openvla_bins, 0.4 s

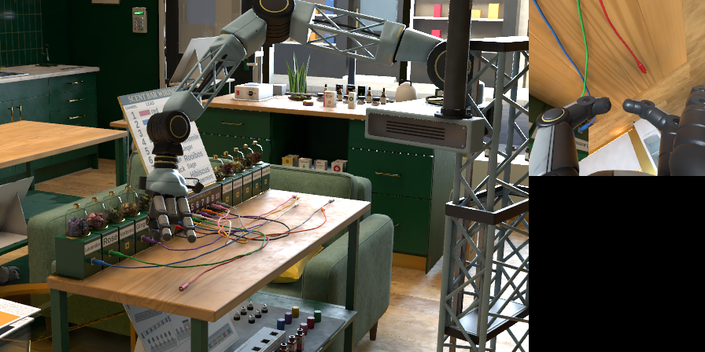R -250 157 1970, -5 99 -10, 45 -6 -89, 17, tips 0 -21 158, 30 122 159, 0 19 160, -30 122 159. Base. Camera 1569, 2 -98 -22

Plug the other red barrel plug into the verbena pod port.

147 135 111 139 72 130 29 128 128 128 128 128 128 128 128 128 128 128 128 128 128 128
